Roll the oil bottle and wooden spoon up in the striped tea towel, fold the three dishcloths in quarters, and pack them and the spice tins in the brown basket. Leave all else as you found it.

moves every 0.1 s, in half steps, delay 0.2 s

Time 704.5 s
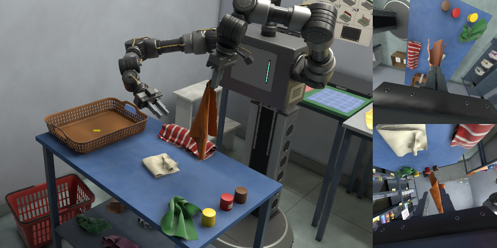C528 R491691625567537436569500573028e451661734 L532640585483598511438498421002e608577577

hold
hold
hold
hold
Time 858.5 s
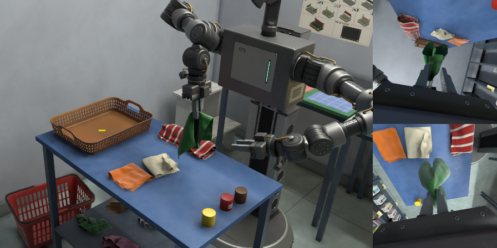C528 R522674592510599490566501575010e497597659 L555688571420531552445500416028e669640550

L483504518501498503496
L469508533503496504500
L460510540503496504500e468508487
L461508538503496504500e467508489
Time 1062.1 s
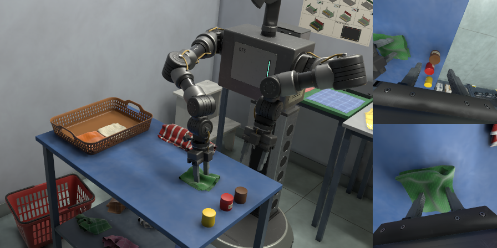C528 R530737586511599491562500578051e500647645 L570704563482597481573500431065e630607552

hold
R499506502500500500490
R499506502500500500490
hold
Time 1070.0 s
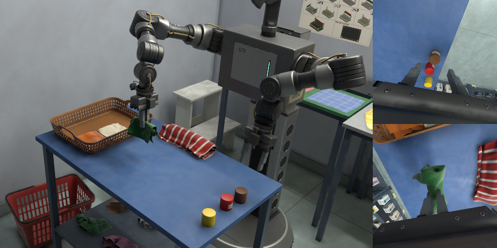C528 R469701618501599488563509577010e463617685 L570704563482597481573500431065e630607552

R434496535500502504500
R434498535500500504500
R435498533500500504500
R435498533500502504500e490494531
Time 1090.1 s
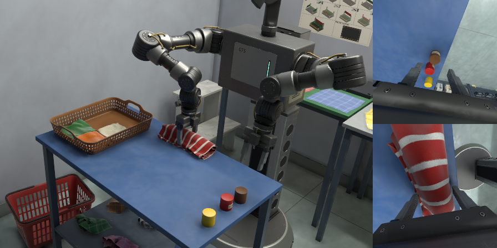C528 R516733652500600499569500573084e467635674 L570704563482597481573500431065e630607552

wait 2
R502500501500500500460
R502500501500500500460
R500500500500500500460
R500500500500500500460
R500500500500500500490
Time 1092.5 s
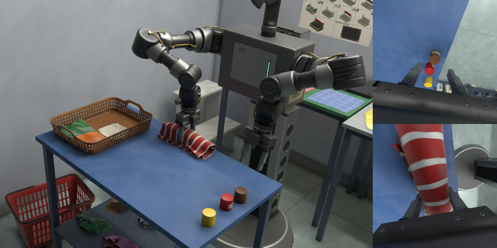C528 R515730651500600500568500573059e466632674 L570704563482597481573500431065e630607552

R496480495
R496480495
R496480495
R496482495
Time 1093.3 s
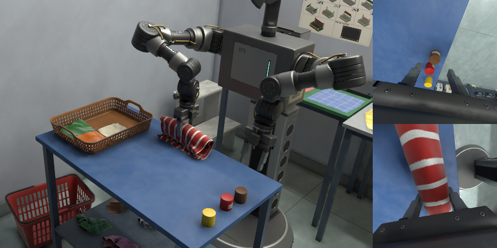C528 R513723649500600500568500573059e466626676 L570704563482597481573500431065e630607552

hold
hold
R501496503
hold
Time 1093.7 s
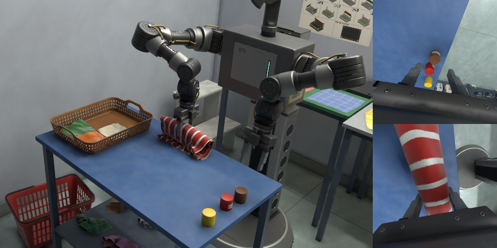C528 R513723649500600500568500573059e466627676 L570704563482597481573500431065e630607552

hold
hold
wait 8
R497488496
R493478492e503476504
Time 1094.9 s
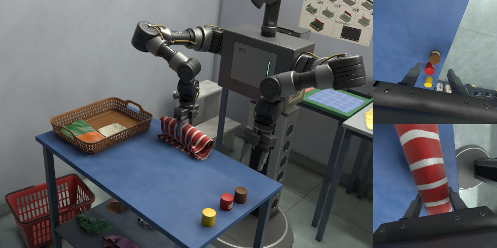C528 R513723649500600500568500573059e466626676 L570704563482597481573500431065e630607552

R490472490e503470506
R490472490
R491472491
R491472488500502500500
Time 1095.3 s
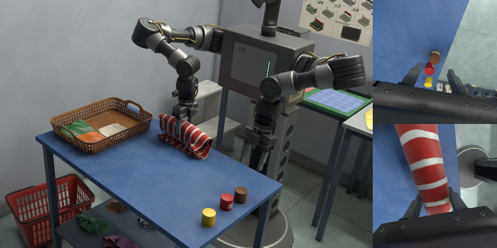C528 R511720648500600500568500573059e466623677 L570705563482597481573500431065e630607552

R490474490
R487476491
R485476490
R488476489
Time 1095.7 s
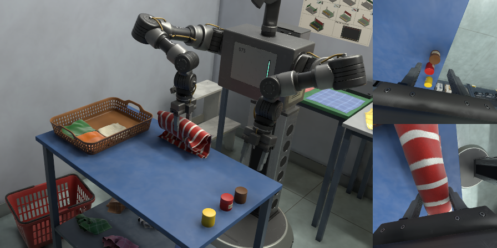C528 R509714645500600500569499572059e466619679 L570704563482597481573500431065e630607552

R488476489
R487476491
R485476490
R487478491
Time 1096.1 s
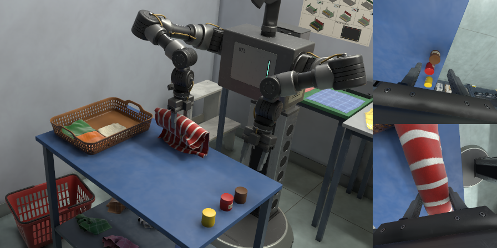C528 R506710643500600500569499572059e466616681 L570704563482597481573500431065e630607552

R486478492500496500500
R486476497500494500500
R485474499500494500500
R487476500500496500500
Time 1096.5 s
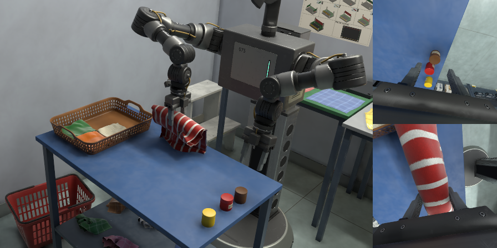C528 R503706641501600500568499574059e465613683 L570704563482597481573500431065e630607552

R485476499500496500500
R485476499499494502500
R487476500499494502500
R487476500500494500500
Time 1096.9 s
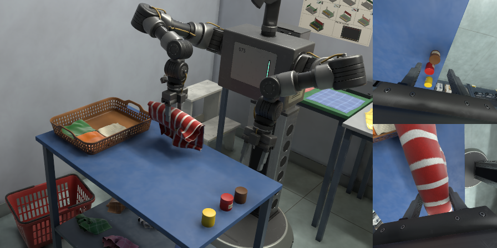C528 R499701641501600500565499576059e465610686 L570704563482597481573500431065e630607552

R485476499500494500500
R487476500500496500500
R491484500500498500500e503486506
Re504490502
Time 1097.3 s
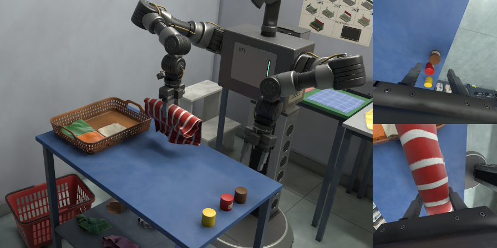C528 R496697641500600500562500579059e465607689 L570704563482597481573500431065e630607552

hold
hold
hold
hold
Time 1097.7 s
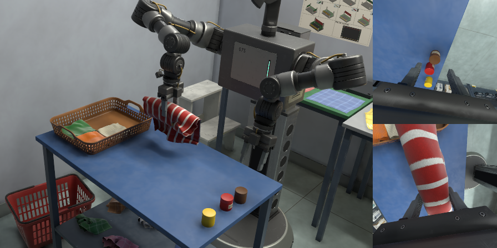C528 R495696641500600500561499579059e465605689 L570704563482597481573500431065e630607552

hold
hold
hold
R496484495500494500500
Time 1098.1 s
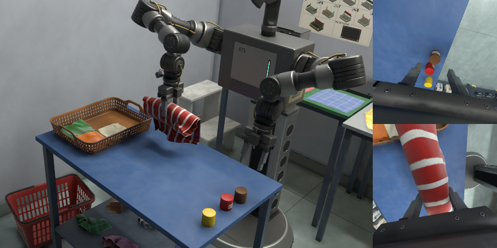C528 R495696641500600500561499579059e465605689 L570704563482597481573500431065e630607552

R490474490499488502500
R486468488499486502500
R486468488500486500500e513470505
R486468488500488500500e520460506
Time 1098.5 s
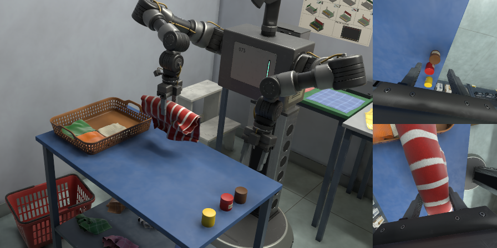C528 R494693639500600500557500582059e465604690 L570704563482597481573500431065e630607552

R486470488499488502500e516466504
R480474494499484502500e507480508
R474480497500482500500e501488512
R470484500500482500500e499490515
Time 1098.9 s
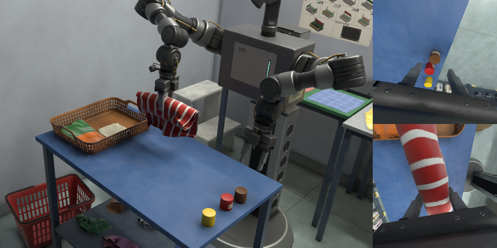C528 R491687636499600500548500588059e468598691 L570704563482597481573500431065e630607552

R470482500500482500500e499490515
R471482503500482500500e500490513
R472482501500482500500e501490512
R472482501500482500500e501490512
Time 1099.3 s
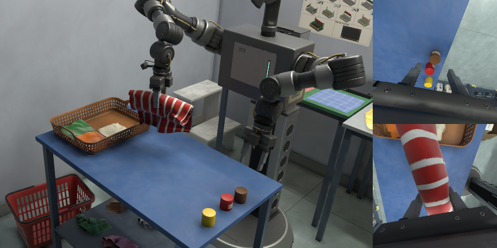C528 R484684636500600500536500593059e468596693 L570704563482597481573500431065e630607552

R470482502499482502500e501490512
R467486507499480502500e499492515
R466492513500478500500e496496516
R463496514500476500500e495498518
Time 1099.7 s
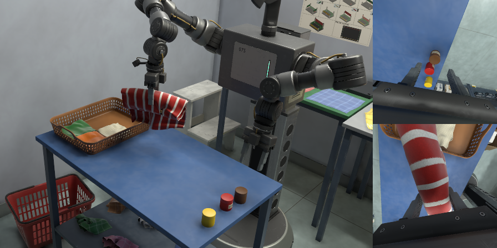C528 R477681637500600500522500598059e468594696 L570704563482597481573500431065e630607552

R463494514500478500500e495498518
R462494516500478500500e495496518
R463494514500478500500
R463496514499476502500
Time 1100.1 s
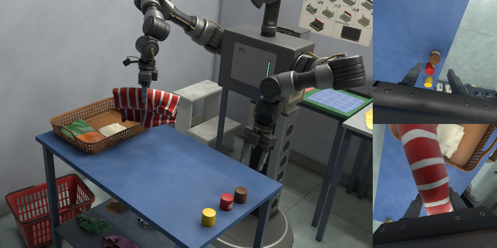C528 R469680640500600500505500600059e467594699 L570704563482597481573500431065e630607552

R463496514499476502500e490508515
R465494515500478500500e492506514
R465494515500478500500e496500512
R463494514500476500500e499498511
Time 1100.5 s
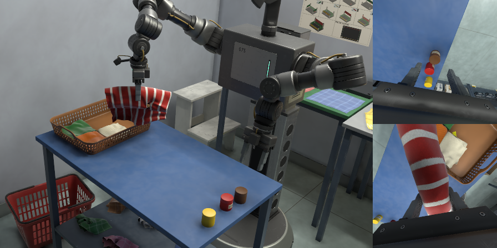C528 R461680643500600500487500599059e465594703 L570704563482597481573500431065e630607552

R463494514500476500500e498498508
R463496514500478500500e498498508
R463494514499478502500e499496506
R463494514499478502500e501498507
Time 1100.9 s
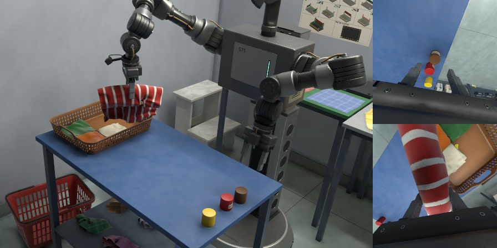C528 R453680646500600500470500595060e464594705 L570704563482597481573500431065e630607552

R462494516500478500500e500498504
R461498518500478500500
R460500519499480502500
R458502523499482502500
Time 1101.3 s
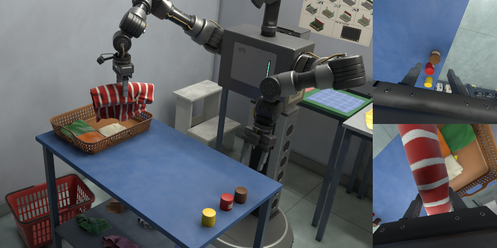C528 R444679649500600500455500589060e464594707 L570704563482597481573500431065e630607552

R458502523500482500500
R458502523500482500500e488518505
R458502523502482501500e486524506
R458502523500482500500e489518503
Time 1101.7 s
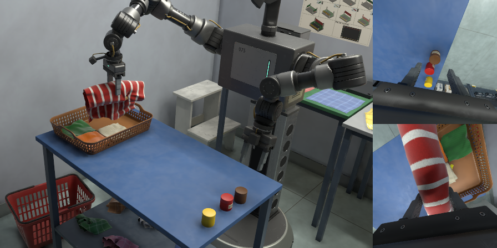C528 R435681654500600500443500582060e463595708 L570704563482597481573500431065e630607552

R459502521499482502500e495508502
R459502521499482502500e497506501
R461502522500482500500e494512499
R472510519500488500500e490520501
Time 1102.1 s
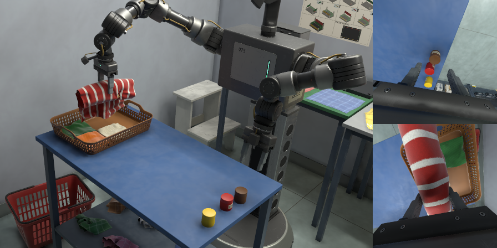C528 R426682658500600500432500573060e461599710 L570704563482597481573500431065e630607552

R481520515500494500500
R484526512499496502500
R487524511
R487524511500498500500
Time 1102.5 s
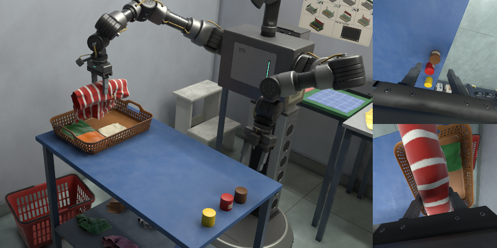C528 R420686662500600500426500567060e459603710 L570704563482597481573500431065e630607552

R487522511500496500500
R494512508
R498500504
hold
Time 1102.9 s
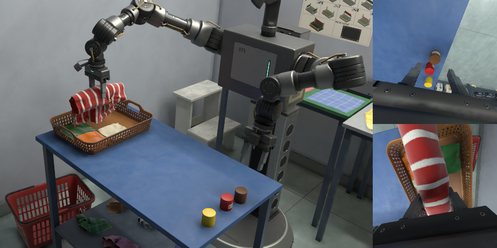C528 R417692664500600500425500566060e457607711 L570704563482597481573500431065e630607552

hold
hold
hold
hold
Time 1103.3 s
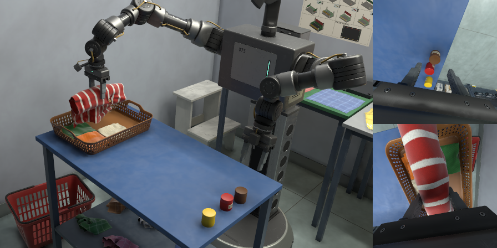C528 R417692665500600500425500566060e457607711 L570704563482597481573500431065e630607552

R503494499
hold
hold
hold
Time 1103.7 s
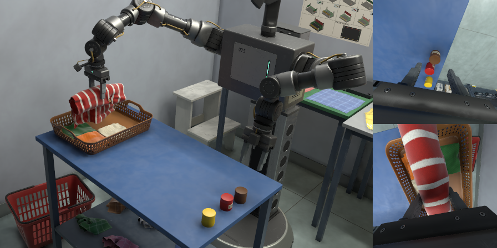C528 R417692664500600500424500566060e457607711 L570704563482597481573500431065e630607552

hold
hold
hold
hold
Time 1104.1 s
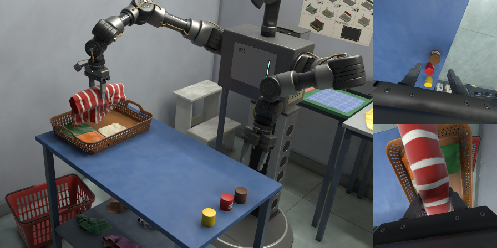C528 R417692664500600500425500566060e457607711 L570704563482597481573500431065e630607552

hold
hold
hold
hold
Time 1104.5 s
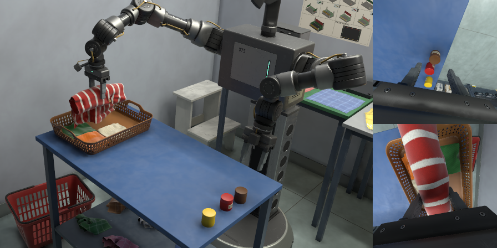C528 R417692664500600500425500566060e457607711 L570704563482597481573500431065e630607552

hold
hold
hold
hold
hold
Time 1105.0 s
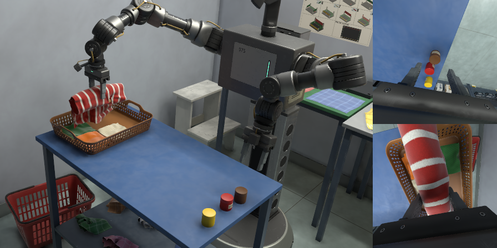C528 R417692664500600500425500566060e457607711 L570704563482597481573500431065e630607552

hold
R498504504
R496514507
R494520508e489524503
R494520508500502500500
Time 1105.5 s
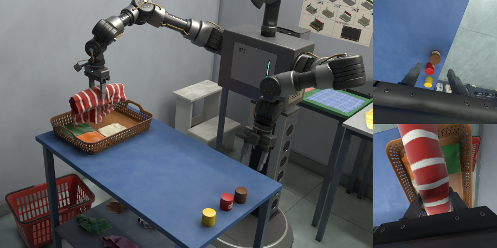C528 R416692665500600500424500566060e457607711 L570704563482597481573500431065e630607552

R494520508
R495518509500500500500
R493514510
R492512511
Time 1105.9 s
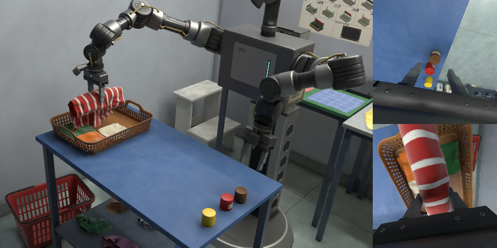C528 R415698666500600500425500566060e455612712 L570704563482597481573500431065e630607552

R490512510
R490512510
R489512512
R489510512
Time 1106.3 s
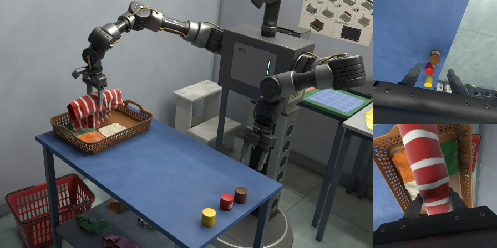C528 R413702668500600500425500566060e454615713 L570704563482597481573500431065e630607552

R489512512e494520503
R490512510e493524505
R490512510
R490512510
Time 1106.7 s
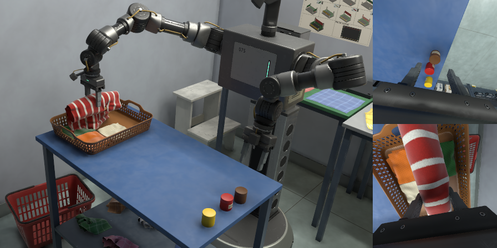C528 R410705671500600500425500566060e453618713 L570704563482597481573500431065e630607552

R492512511
R492512511
R490512510
R490512510
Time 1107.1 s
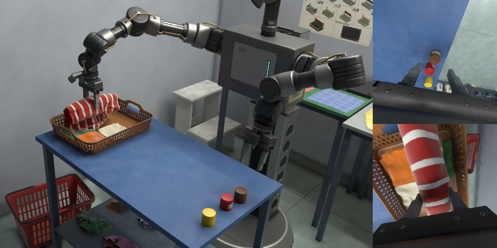C528 R408709673500600500425500566060e452621714 L570704563482597481573500431065e630607552

R490514510
R493516510e496522500
R493516510e496526495
R493516510
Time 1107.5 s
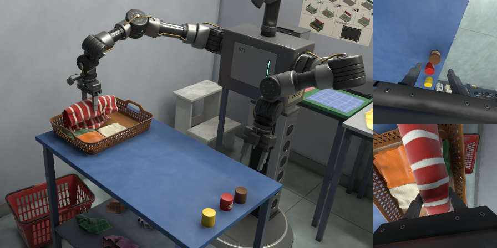C528 R405713675500600500425500566060e451624714 L570704563482597481573500431065e630607552

R493516510
R491514509
R494516506
R498518504
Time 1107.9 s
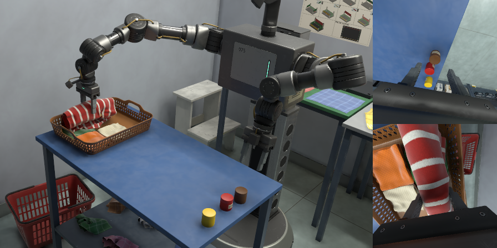C528 R403717677500600500425500566060e451629714 L570704563482597481573500431065e630607552

R498520504
R498516504
R499508502
hold
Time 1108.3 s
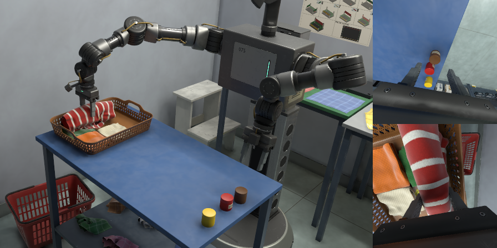C528 R402722679500600500425500566060e450632713 L570704563482597481573500431065e630607552

hold
hold
R502498501
R502502501
R500506500
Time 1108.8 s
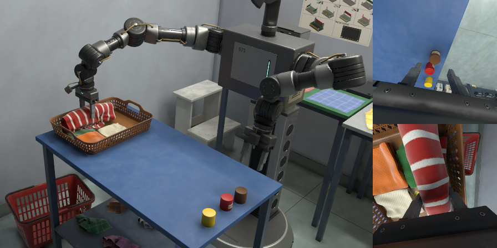C528 R402723679500600500425500566060e450633713 L570704563482597481573500431065e630607552

R500506500
R502506501
R502506501
R499506502
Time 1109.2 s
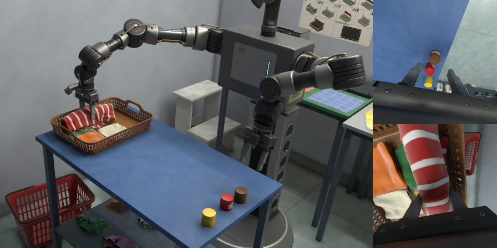C528 R402725679500600500425500566060e450634713 L570704563482597481573500431065e630607552

R500506500
R500506500
R500506500e501518498
R502506501
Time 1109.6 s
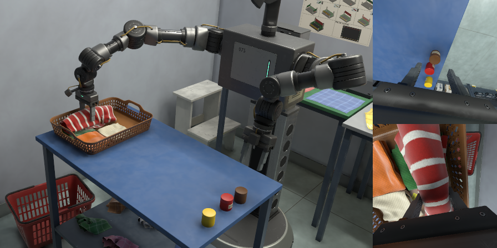C528 R402727679500600500425500566060e450636712 L570704563482597481573500431065e630607552

R502508501
R502508501
R500508500
R500506500
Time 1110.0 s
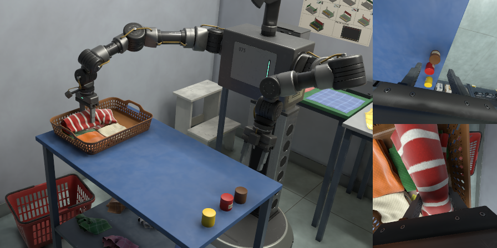C528 R402730679500600500425500566059e450639712 L570704563482597481573500431065e630607552

R502506501
R501506503
R500494500
R500494500
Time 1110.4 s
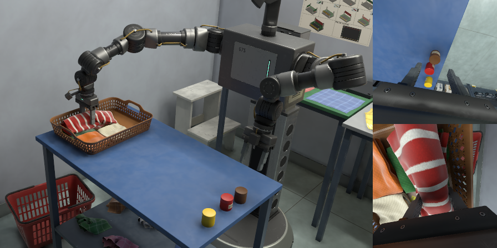C528 R402731679500600500425500566059e450640712 L570704563482597481573500431065e630607552

hold
hold
hold
hold
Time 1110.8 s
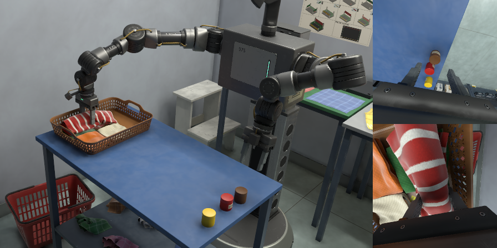C528 R402731679500600500425500566059e450640712 L570705563482597481573500431065e630607552

hold
hold
hold
hold
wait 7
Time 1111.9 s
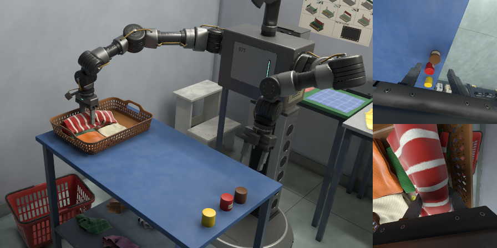C528 R402731679500600500425500566059e450640712 L570704563482597481573500431065e630607552

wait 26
R502498501
R502500501
hold
hold
hold
hold
hold
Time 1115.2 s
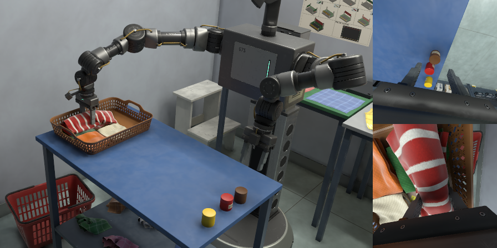C528 R402731679500600500425500566059e450640712 L570704563482597481573500431065e630607552

hold
R500500500
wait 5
R500496500
hold
hold
hold
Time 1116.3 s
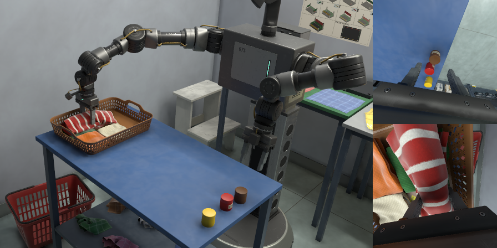C528 R402731679500600500425500566059e450640712 L570704563482597481573500431065e630607552

hold
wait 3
R502500501500500500510
R502500501500500500508
R500498500
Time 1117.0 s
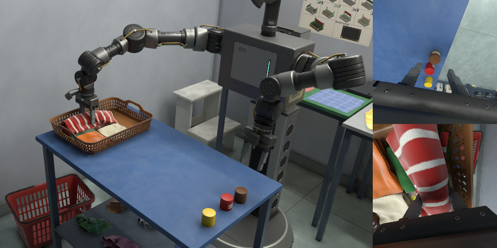C528 R402731679500600500425500566059e450640712 L570704563482597481573500431065e630607552

hold
hold
hold
hold
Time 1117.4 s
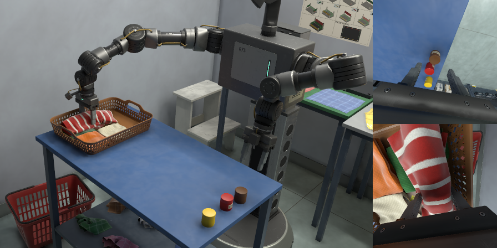C528 R402731679500600500425500566068e450640712 L570704563482597481573500431065e630607552

hold
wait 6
R500496500
R499492502
R499488502
